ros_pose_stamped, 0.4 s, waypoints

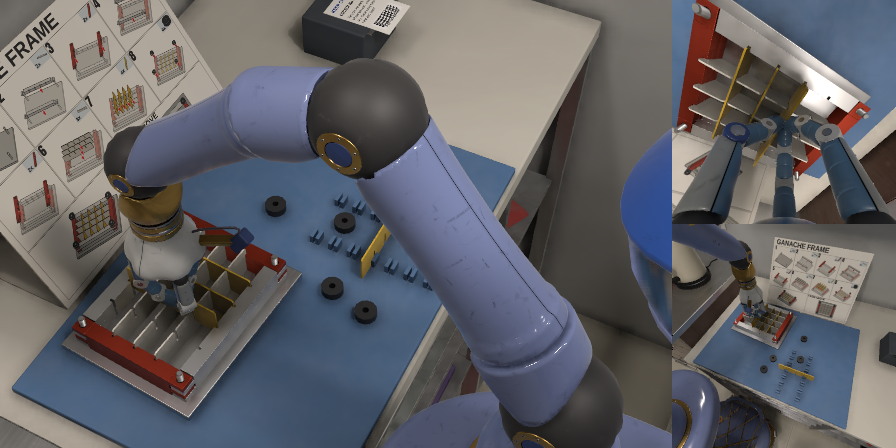R 535 -29 886, 0 -4 -100, 5 100 -4, 0, tips 0 -9 147, 6 4 146, -5 4 146. Base. Camera 6 505 1912, 31 -55 -78, -88 -48 -2
pose: {position: {x: 0.5348, y: -0.0293, z: 0.8864}, orientation: {x: -0.024, y: -1.000, z: 0.020, w: 0.000}}
gripper: {position: 0.0000}
thumb: {thumb_x: 0.0000, thumb_y: -0.0092, thumb_z: 0.1465}
index: {index_x: 0.0061, index_y: 0.0041, index_z: 0.1459}
middle: {middle_x: -0.0053, middle_y: 0.0038, middle_z: 0.1465}
base: {forward: 0.0000, left: 0.0000, turn_left: 0.000}

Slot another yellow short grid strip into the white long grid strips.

pose: {position: {x: 0.5346, y: -0.0294, z: 0.8771}, orientation: {x: -0.024, y: -1.000, z: 0.020, w: 0.000}}
thumb: {thumb_x: 0.0000, thumb_y: 0.0023, thumb_z: 0.1407}
index: {index_x: -0.0061, index_y: -0.0030, index_z: 0.1377}
middle: {middle_x: 0.0080, middle_y: -0.0053, middle_z: 0.1370}
